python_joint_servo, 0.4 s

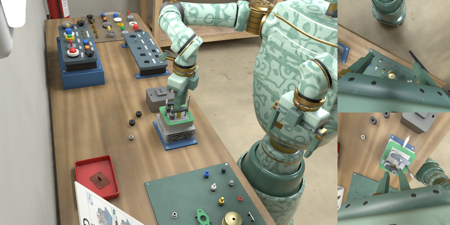R joints 95 42 -83 109 -130 119 93, 459 -180 155, -1 -1 -100, -92 -39 1, 24. L joints 131 39 -110 132 136 -88 112, 340 138 198, 0 -1 -100, 0 100 -1, 110. Torso joints 321. Base. Camera 958 368 740, -49 -59 -65, -80 59 6
right.servo_j([1.666, 0.734, -1.445, 1.900, -2.273, 2.082, 1.628])
right.gripper.move(0.024)
left.servo_j([2.280, 0.682, -1.927, 2.308, 2.374, -1.544, 1.952])
left.gripper.move(0.110)
torso.move(0.321)
base.move(0.000, 0.000, 0.000)

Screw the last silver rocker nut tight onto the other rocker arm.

right.servo_j([1.805, 0.720, -1.511, 1.711, -2.197, 2.094, 1.185])
right.gripper.move(0.028)
left.servo_j([2.279, 0.680, -1.927, 2.305, 2.374, -1.544, 1.952])
